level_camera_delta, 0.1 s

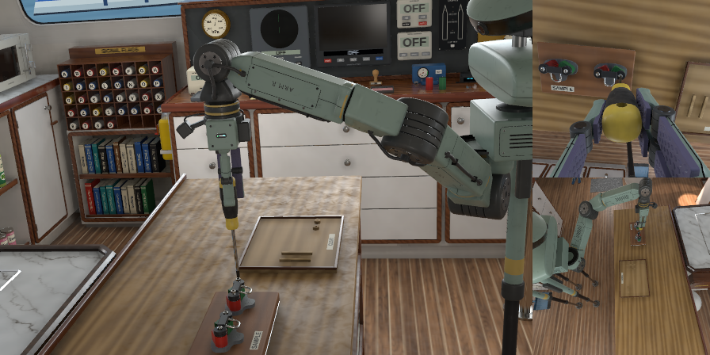R -98 435 1237, 0 100 0, 6 0 100, 31. Base. Camera 685, -2 31 95, 100 7 0

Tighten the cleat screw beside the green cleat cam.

R499500499500442500469 B500500500
